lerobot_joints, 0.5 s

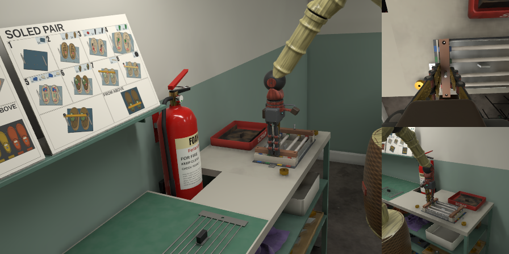R joints 16 5 49 92 0 33 2, 507 -138 60, 1 -1 -100, -31 -95 0, 23. Torso joints 211. Base. Camera 462 1263 645, 25 -91 -32, -97 -23 -9
{"j1.pos": 16.2, "j2.pos": 5.5, "j3.pos": 49.0, "j4.pos": 91.9, "j5.pos": -0.2, "j6.pos": 33.0, "j7.pos": 1.9, "grip.pos": 18, "t1.pos": 210.5, "forward.pos": 0.0, "left.pos": 0.0, "turn_left.pos": 0.0}

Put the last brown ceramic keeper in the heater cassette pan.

{"j1.pos": 16.2, "j2.pos": 5.4, "j3.pos": 49.0, "j4.pos": 92.0, "j5.pos": -0.3, "j6.pos": 33.0, "j7.pos": 2.0, "grip.pos": 29, "t1.pos": 210.5, "forward.pos": 0.2, "left.pos": 0.2, "turn_left.pos": 0.0}
